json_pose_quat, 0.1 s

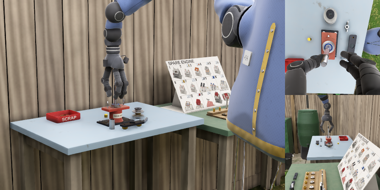R 407 -811 939, -1 2 -100, -43 90 2, 46, tips 0 -35 176, 15 34 178, -15 34 178. Base. Camera 773 1176 1322, -24 -95 -19, -97 24 1
{"arm": {"position": [0.407, -0.811, 0.939], "rotation": [0.002, 0.223, -0.975, -0.010], "gripper": 0.046, "thumb": [0.000, -0.035, 0.176], "index": [0.015, 0.034, 0.178], "middle": [-0.015, 0.034, 0.178]}, "base": [0.000, 0.000, 0.000]}

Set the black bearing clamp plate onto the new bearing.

{"arm": {"position": [0.402, -0.765, 0.921], "rotation": [0.002, 0.221, -0.975, -0.011], "gripper": 0.047}}
